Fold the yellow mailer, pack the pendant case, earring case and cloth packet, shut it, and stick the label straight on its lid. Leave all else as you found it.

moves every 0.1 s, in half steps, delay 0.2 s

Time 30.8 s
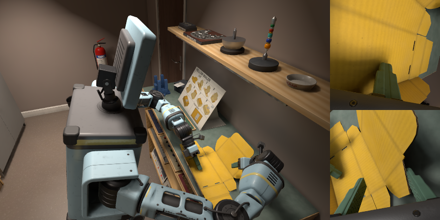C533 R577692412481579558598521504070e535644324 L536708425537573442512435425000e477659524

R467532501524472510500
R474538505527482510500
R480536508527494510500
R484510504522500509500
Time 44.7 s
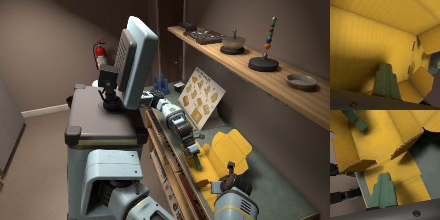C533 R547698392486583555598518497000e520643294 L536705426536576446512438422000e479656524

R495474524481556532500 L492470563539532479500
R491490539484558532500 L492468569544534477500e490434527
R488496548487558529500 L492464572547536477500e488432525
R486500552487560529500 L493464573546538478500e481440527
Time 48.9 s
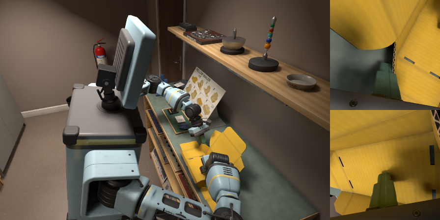C533 R539711422487588546523548415000e533649321 L546704461530584455416501446000e474637533

L481508460480490488500
L494500459485486490500
L501500460490486493500
L512500461496486496500
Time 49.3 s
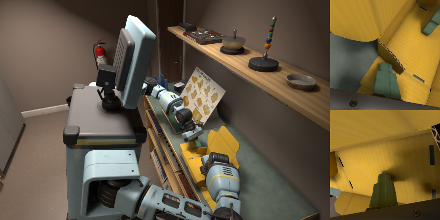C533 R539711422487588546523548415000e533649321 L541706454540574446420500440000e467643537

L522500465499484499500
L530500471500488500500
L526502481500494500500e526504481
L499502501500502500500
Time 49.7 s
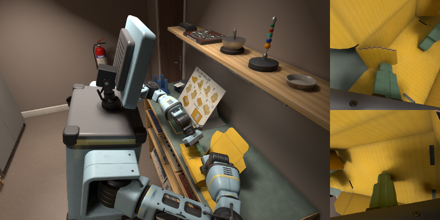C533 R539711422487588546523548415000e533649321 L543705446548571449427500432000e470648534

L470502521500514500500
L464502532503526503500
L472504535506536503500
L478504538507540504500
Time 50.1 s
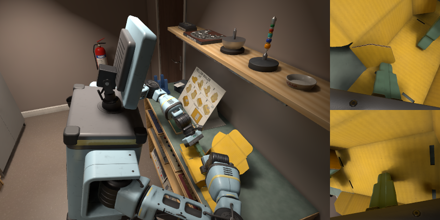C533 R539711422487588546523548415000e533649321 L541706447545571446423500436000e470647534

L474504542507540504500e480496514
L468504545507542504500e471518514
L454504547504536504500
L434500555503522503500
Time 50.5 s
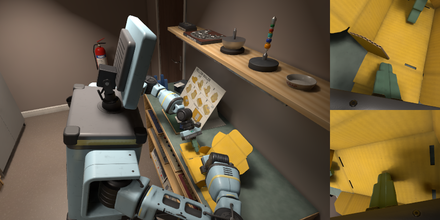C533 R539711422487588546523548415000e533649321 L535706456526575439408501461000e467641538

L417502549
L415500527500502500500
L421502501
L432502482
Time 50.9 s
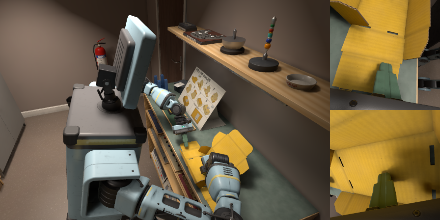C533 R539711422487588546523548415000e533649321 L519706466517577438403500474000e454642544

L451500467e486494505
L475500457e514496497
L500500450
L518502447
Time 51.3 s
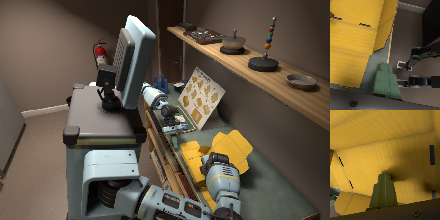C533 R539711422487588546523548415000e533649321 L506706461517577438403500474000e444641548

L529500455
L532500478
L531500498
L531502512
